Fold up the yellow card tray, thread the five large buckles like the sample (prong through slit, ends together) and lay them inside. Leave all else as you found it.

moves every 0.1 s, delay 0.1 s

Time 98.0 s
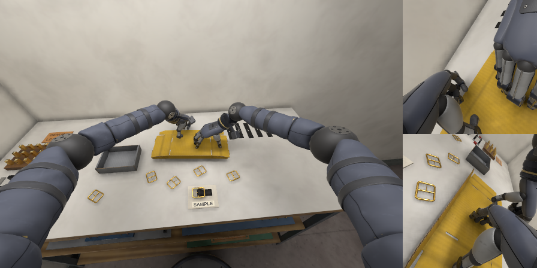C545 R505640365498600502400498500093t515493624i521601625m504600625r487602622l472601604e577572309 L476639385497600494457493410032t516487609i516422610m507457575r490460566l478461560e415577307 E500546

L499500497
L499502496
L498504496
L499505499
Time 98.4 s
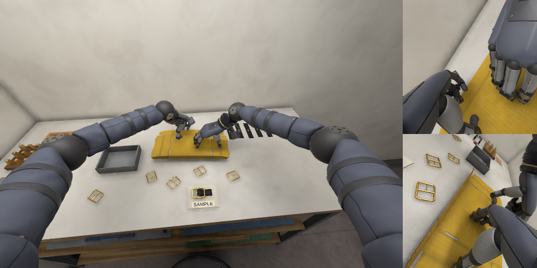C545 R505640365498600502400498500093t515493624i521601625m504600625r487602622l472601604e577572309 L476637381497600494457493410034t516487609i516420610m507457575r490460566l478461560e412576306 E500546

Rm494515500
L499504505
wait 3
L498505506
L498506507
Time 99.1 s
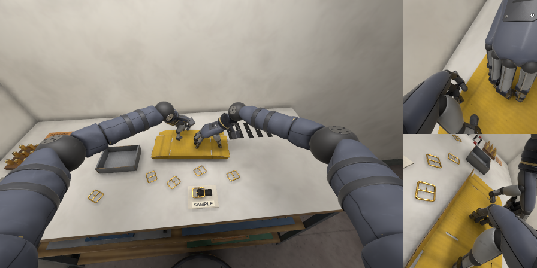C545 R505640365498600502400498500093t515493624i521601625m504600625r487602622l472601604e577572309 L476637380497600494457493410034t516487609i516420610m507457575r490460566l478461560e411577306 E500546

L498507507
hold
Rt501504500m495515500
hold
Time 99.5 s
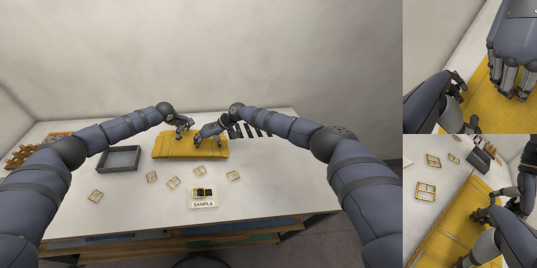C545 R505640365498600502400498500093t515493624i521601625m504600625r487602622l472601604e577572309 L476638381497600494457493410034t516487609i516420610m507457575r490460566l478461560e411577306 E500546

hold
Rt501504501 L499502520
L499501534e523494510
L499509532
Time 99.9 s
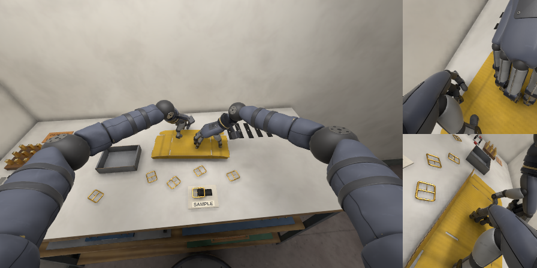C545 R505640365498600502400498500094t515492624i521601625m504600625r487602622l472601604e577572310 L476637385497600494457493410034t516487609i516420610m507457575r490460566l478461560e413577307 E500546

Rt501505502 L499518521
L498520510
L498516504
L499513502
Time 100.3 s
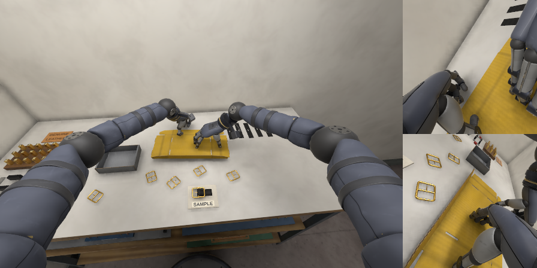C545 R505640365498600502400498500093t515493625i521601625m504600625r487602622l472601604e577572309 L476642391497600494457493410034t516487609i516420610m507457575r490460566l478461560e421577309 E500546

L499512502
L498509500
L498507497
Rm495515500 L498507496
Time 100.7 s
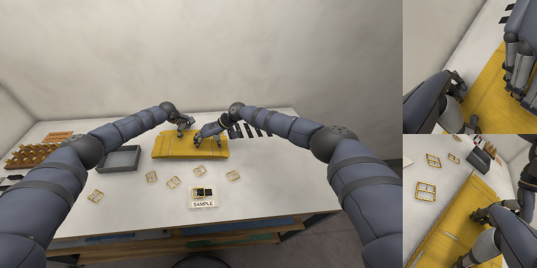C545 R505640365498600502400498500093t515493625i521601625m504600625r487602622l472601604e577572309 L476643389497600494457494410034t516487609i515420610m507457575r490460566l478461560e421579308 E500546

L498507497i500500501
Rt501504500 L498507499i500501501
L499507501498500500500i500503501
hold
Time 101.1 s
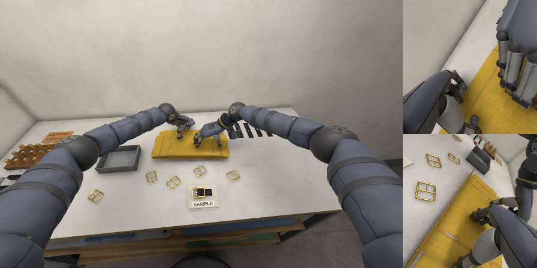C545 R505640365498600502400498500094t515492624i521601625m504600625r487602622l472601604e577572309 L476643387497600495458494410036t516487609i515416610m507457575r490460566l478461560e418579308 E500546

Rt501504501 Li501505500
L499508502i501506500
L499508499
L499508497i501507500
Li501509500
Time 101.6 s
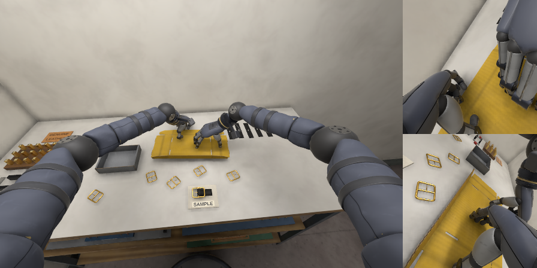C545 R505640365498600502400498500094t515492624i521601625m504600625r487602622l472601604e577572309 L476643387497600495458494409036t516487609i515415611m507457575r490460566l478461560e417579307 E500546

Rt501505502 Li501511499
Li502512499
Li502513498
Li502514498
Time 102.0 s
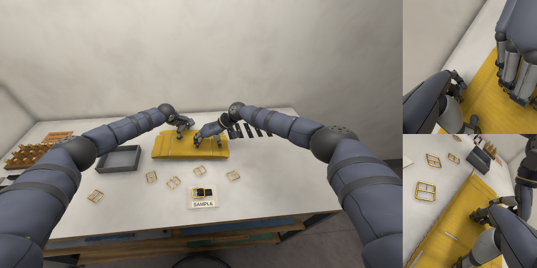C545 R505640365498600502400498500093t515493625i521601625m504600625r487602622l472601604e577572309 L476643386498600495458494409037t516487609i514414611m507457575r490460566l478461560e417579307 E500546

L500508499i502515498
Rt500504501 L500507499i502516497
Rm494515500 L500506500i503517497
L500505500i503518497
L499503500i503518496
L499502500i503519496
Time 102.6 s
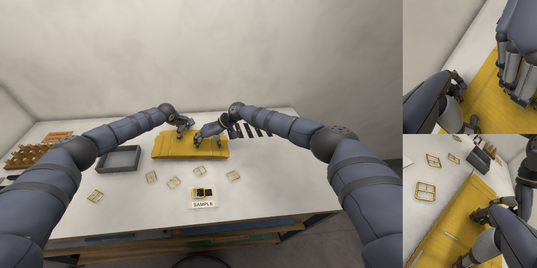C546 R505640365498600502400498500093t515493625i521601625m504600625r487602622l472601604e577572309 L475643386497600495458494409036t516487609i514415611m507457575r490460566l478461560e417579307 E500546

Rt500504500 L500501499i503519495
L500501499i503520495
R501528499 Li503520494
Rm495507500
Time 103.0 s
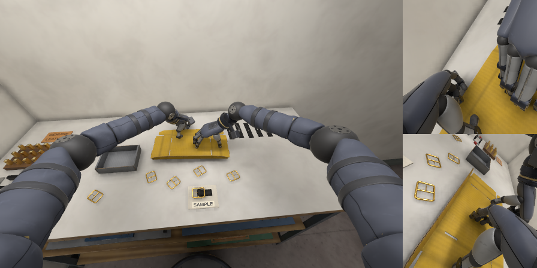C546 R505640365498600502400498500096t516491624i521602625m503607624r487602622l472601604e577572309 L475641386497600494459493409034t516487609i515420611m507457575r490460566l478461560e417578307 E500546

Rt499507502m498498502 Li500497500
Ri500498501m498493503 Li498487504
R504527499i501497501m499491503 Li498487504
Rt500507502m500488503 Li499492502
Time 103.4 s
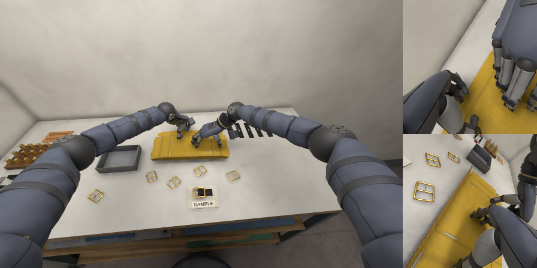C546 R505640365499600502400499500096t515491624i520603625m499617623r487602622l472601604e576572310 L476641385497600494458493410030t516487609i517428608m507457575r490460566l478461560e416578307 E500546

R504528499t500504501i501499500m504491502 L499503503
Rt500508502i501497501m504489502 L500503503
Rt500514503i500494502m504487502
Rt500518503i500492502m503487502
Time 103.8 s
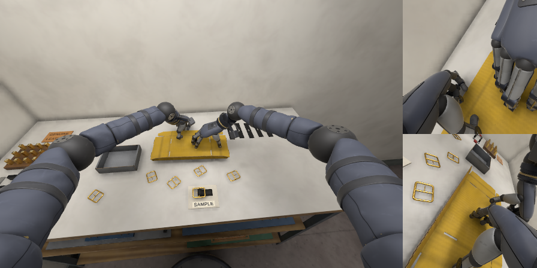C546 R505640365499600502400499501096t515491624i521602625m501615623r487602622l472601604e576572309 L476641385497600494458493410033t516487609i516420610m507457575r490460566l478461560e416578307 E500546

Rt500520503i499491502m502487503
Rt500525503i499488502m502486503
Ri499488503 L497502507500499500500
Rt500522503i499489503 L492500512500497500500
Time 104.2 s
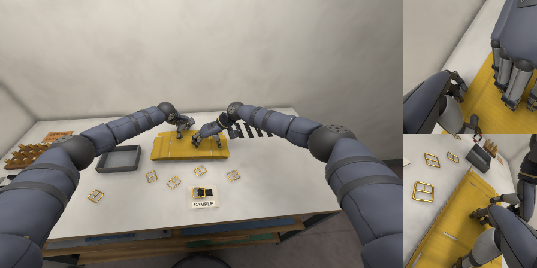C546 R505640365499600502400499501096t515492624i521602625m502612623r487602622l472601604e576572310 L476641385497600494458493410034t516487609i516420610m507457575r490460566l478461560e416578307 E500546

Rt500520503i499490503m502489503 L491501514499496500500
L495506512
R505528498 L499510509
Rt501522503i500491502 L501512506
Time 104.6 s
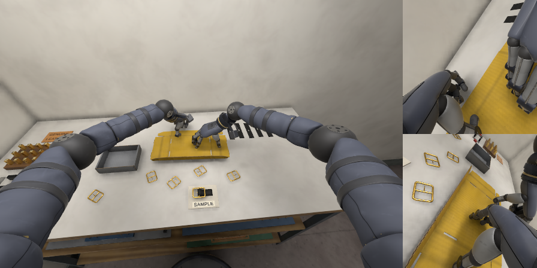C546 R505640365499600502400499501096t515493625i521600626m503610623r487602622l472601604e577572310 L473641388497600493461493408034t516487609i516420610m507457575r490460566l478461560e418577307 E500546

Rt501523503 L501512503
Ri499491502m501490503 L500511502
Rt501524503i499490502 L499509500
L500509498e495499498
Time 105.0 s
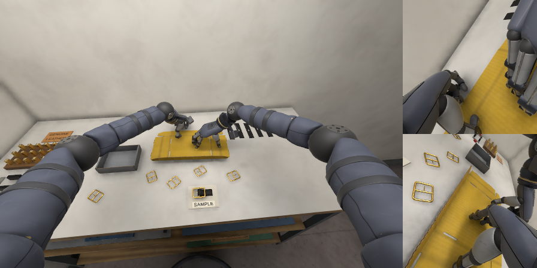C546 R505640365499600502400499501096t515494625i521600626m503610623r487602622l472601604e577572310 L474643389498600494461493408034t516487609i516420610m507457575r490460566l478461560e419579307 E500546

L500509496i500500501
L500508494
L500508495
hold
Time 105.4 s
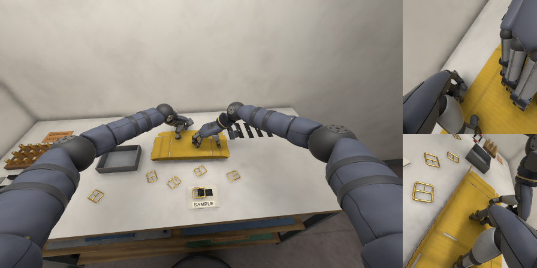C545 R504640365499600502400499501095t515494625i521599626m503609623r487602622l472601604e576572310 L474643386498600495461494408034t516487609i515419610m507457575r490460566l478461560e416578307 E500546

Li500503501
hold
Li500504502
L500509499
L500509495i500504501
L500510494i501505501
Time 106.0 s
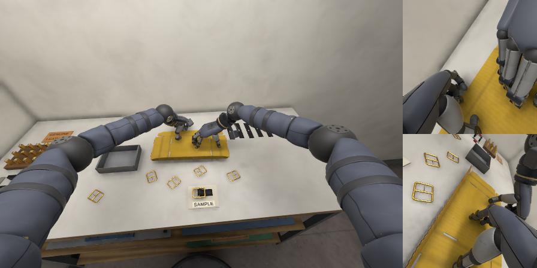C546 R504640365499600502400499501095t515494625i521599626m503609623r487602622l472601604e576572310 L474643386498600495461495408035t516487609i515417611m507457575r490460566l478461560e415578306 E500546

Li501508500
Li501510499
Li502512499
Li502513499
L501510499i502514498
L501508499i502515498
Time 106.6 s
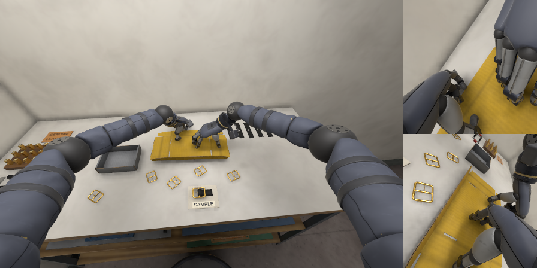C546 R504640365499600502400499501095t515494625i521599626m503609623r487602622l472601604e577572309 L473643384498600495462495408037t516487609i514414611m507457575r490460566l478461560e414578306 E500546

L501506499i502516498
L501504500
Li503517497
L501504499i503518496
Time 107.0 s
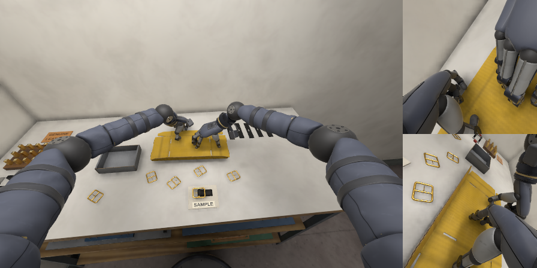C546 R504640365499600502400499501095t515494625i521599626m503609623r487602622l472601604e577572309 L473643384498600494462494408036t516487609i514415612m507457575r490460566l478461560e414578306 E500546

Li503518496
Li503519495
hold
L501504499i503516495
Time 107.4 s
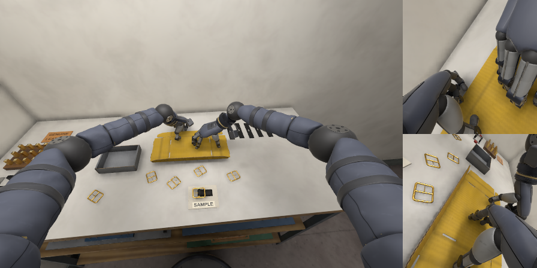C546 R504640364499600501400499500092t514495625i523597627m505608624r487602622l472601604e577572309 L473643384497600494462493408033t516487609i515420611m507457575r490460566l478461560e414578306 E500546

L501503500
L501503500
L501503500
hold
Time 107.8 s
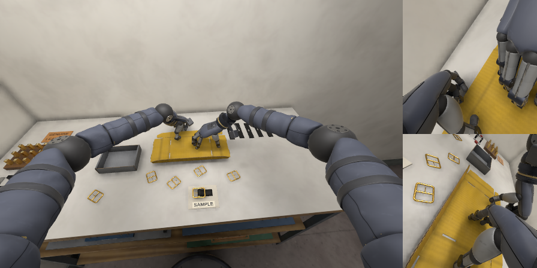C546 R504640364499600501400499500092t514496625i523597627m505608624r487602622l472601604e576572309 L473642384498600494462493408033t516487609i515421611m507457575r490460566l478461560e414578306 E500546

hold
Li503513495
L501504499i502513495
L501502499
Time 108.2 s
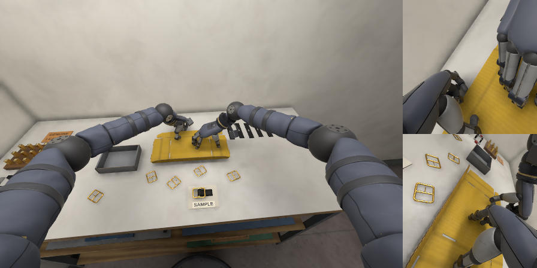C546 R504640364499600501400499500092t514496625i523597627m505608624r487602622l472601604e576572309 L473642385498600494462493408033t516487609i515421610m507457575r490460566l478461560e414578306 E500546

L502502499i502512496
hold
hold
L501502498i502511496
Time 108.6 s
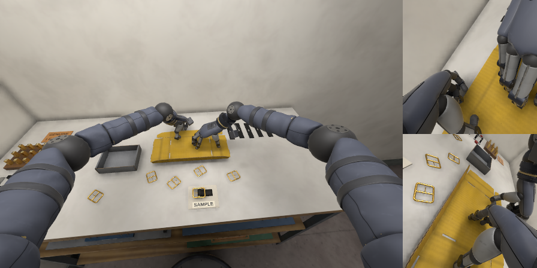C546 R504640364499600501400499500092t514496625i523597627m505608624r487602622l472601604e576572309 L473641384497600494462493408033t516487609i515421610m507457575r490460566l478461560e414577306 E500546

L501500498
L502501498
Li502512497
hold
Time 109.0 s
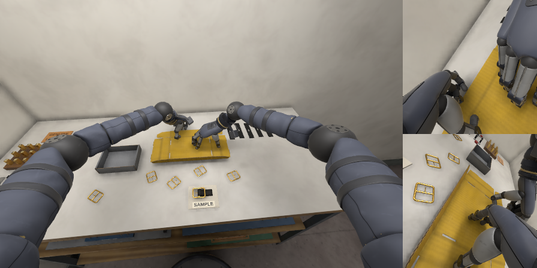C546 R504640364499600501400499500092t514496625i523597627m505608624r487602622l472601604e576572309 L473640384497600494462493408033t516487609i515420610m507457575r490460566l478461560e413577306 E500546

hold
L500503498499499500500i502511497
L500500496499497500500
L500500494
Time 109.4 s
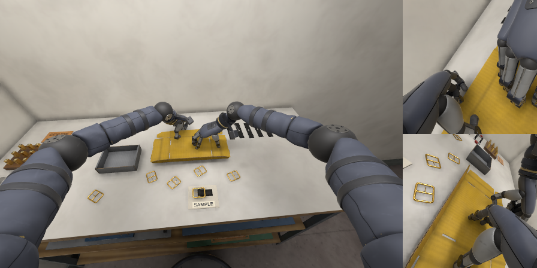C546 R504640364499600501400499500092t514496625i523597627m505608624r487602622l472601604e576572309 L473639383498600494464494407032t516487609i516423609m507457575r490460566l478461560e412577306 E500546

L499499496i500497501
L500500498i498491503
L501501498i498491503
L501503497i499494501
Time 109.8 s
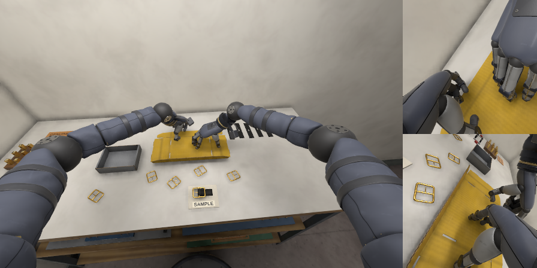C545 R504640365499600502400499500092t514496625i522597627m504608624r487602622l472601604e576572310 L473638380498600494464493407032t516487609i516424610m507457575r490460566l478461560e410576305 E500546

L500504497
L500505500i500499500
L501504503
hold
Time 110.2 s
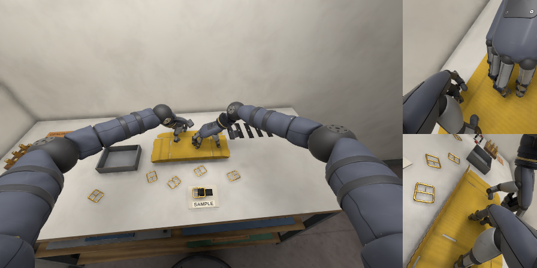C545 R504640365499600502400499500092t514496625i522597627m504608624r487602622l472601604e576572310 L473637377498600494465493407034t516487609i515420610m507457575r490460566l478461560e408577304 E500546

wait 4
L501505505
hold
hold
hold
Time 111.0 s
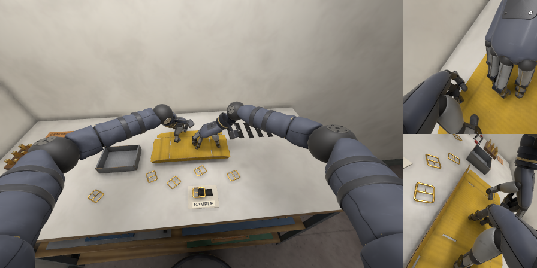C545 R504640365499600502400499500092t514496625i522597627m504608624r487602622l472601604e576572310 L474638377498600494464493407034t516487609i515420610m507457575r490460566l478461560e408577304 E500546

L499503520e510496506
L498504533e520495510
L498510531
L499517520
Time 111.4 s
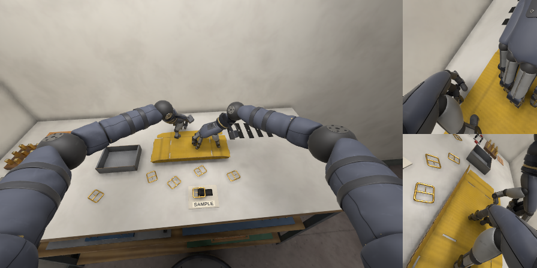C545 R504640365499600502400499500092t514496625i522597627m504608624r487602622l472601604e576572310 L473638385498600493464493407034t516487609i515420610m507457575r490460566l478461560e412576306 E500546

L499518510
L500514505
L500511502
L501509501
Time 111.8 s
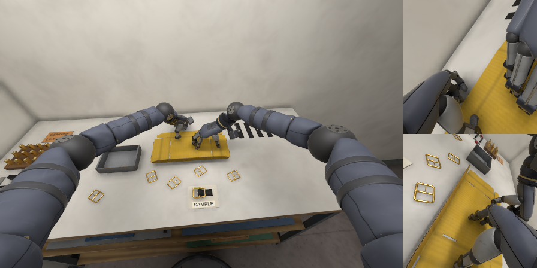C545 R504640365499600502400499500092t514496625i522597627m504608624r487602622l472601604e576572310 L473643387498600493464493407034t516487609i515420610m507457575r490460566l478461560e417578307 E500546

L500506499
L500506497
L500506497
L501505498
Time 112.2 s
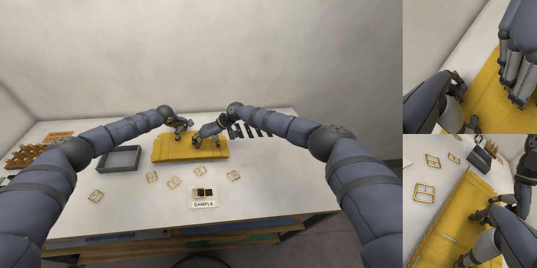C545 R504641365499600502400499500092t514496625i522597627m504608624r487602622l472601604e576572310 L473644385498600494465494407034t516487609i515419610m507457575r490460566l478461560e415579306 E500546

L501503500
L500501501
L500499502i501504500
L500498503499500500500
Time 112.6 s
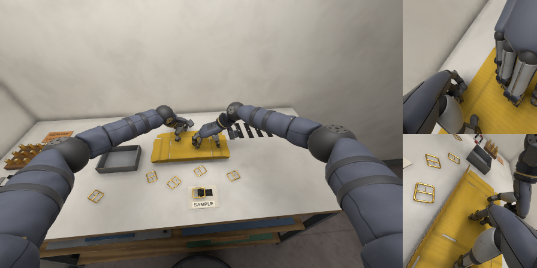C546 R504640365499600502400499500092t514496625i522597627m504608624r487602622l472601604e576572310 L473643383498600494465494407036t516487609i515416611m507457575r490460566l478461560e413578306 E500546

L501500503i501506500
L501502503i501507499
hold
Li501508499
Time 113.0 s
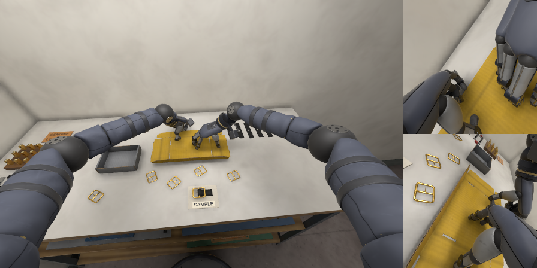C546 R504640365499600502400499500092t514496625i522597627m504608624r487602622l472601604e576572310 L473641383498600494465493407035t516487609i515416611m507457575r490460566l478461560e413578306 E500546

hold
L500502502i501509498
L500500499
L501499497i501510498
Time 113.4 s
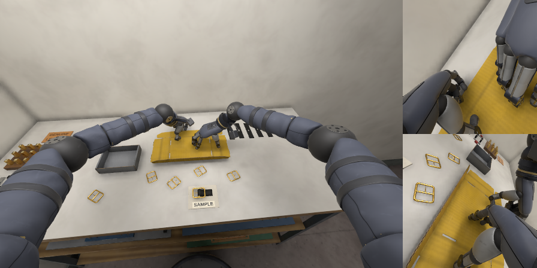C546 R504640364499600501400499500092t514496625i522597627m504608624r487602622l472601604e576572310 L473641383498600494465494407035t516487609i515417611m507457575r490460566l478461560e412578306 E500546

L501500496
L501501495i502512497
L501501494i502513497
L502502492i502515496
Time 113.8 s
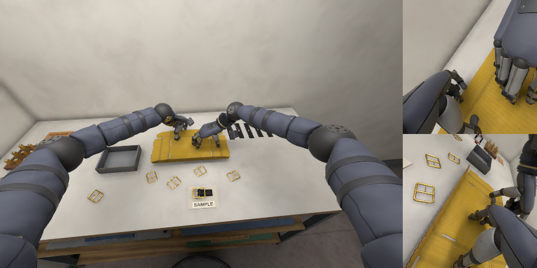C546 R504640364499600501400499500092t514496625i522597627m505608624r487602622l472601604e576572309 L473638381498600494465494406037t516487609i514414611m507457575r490460566l478461560e410577305 E500546

L502503491i503516496
L502506492i503517496
Li502516498
hold
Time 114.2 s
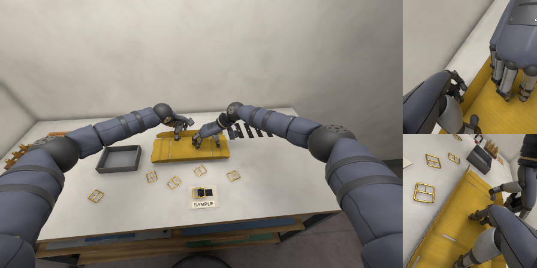C545 R504641365499600502400499500092t514496625i522597627m504608624r487602622l472601604e576572310 L474636378499600495465495406032t516487609i516424607m507457575r490460566l478461560e408576304 E500546

Li501505501
Li500501501
Li500499502
Li499497502
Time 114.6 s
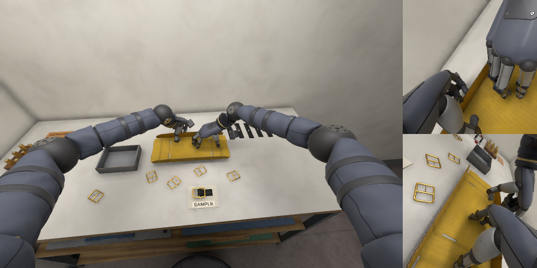C545 R504640365499600502400499500092t514496625i522597627m504608624r487602622l472601604e576572310 L474638377498600494465494407029t516487609i517429608m507457575r490460566l478461560e408577304 E500546

Li499496502
Li499496501
Li500497500
Li500498500
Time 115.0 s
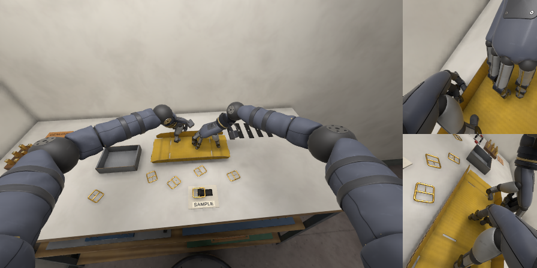C545 R504640365499600502400499500092t514496625i522597627m504608624r487602622l472601604e576572310 L474638377498600494465493407033t516487609i515422611m507457575r490460566l478461560e408577304 E500546

Li500499500
hold
hold
hold
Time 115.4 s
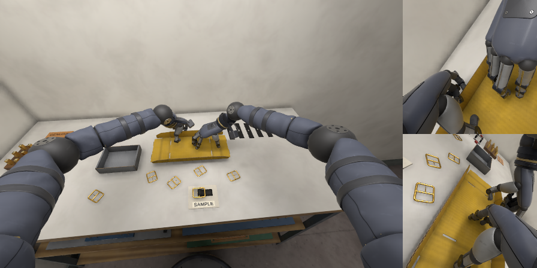C545 R504640365499600502400499500092t514496625i522597627m504608624r487602622l472601604e576572310 L474638377498600494465493407034t516487609i515419611m507457575r490460566l478461560e408577304 E500546

L491504500
L482504495e481496492
L479505489
L483506486
